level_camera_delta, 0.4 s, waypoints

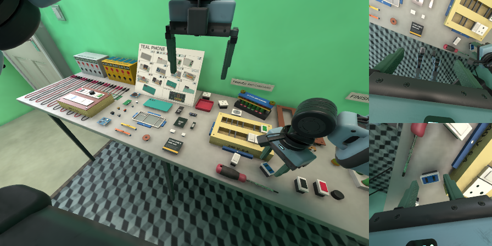R 289 403 220, 0 100 0, -29 0 96, 55. L 32 125 310, 0 100 0, 97 0 -26, 110. Base. Head 15 44. Camera 457, 0 69 72, 100 0 0

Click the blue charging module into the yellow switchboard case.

R502520500500501500500
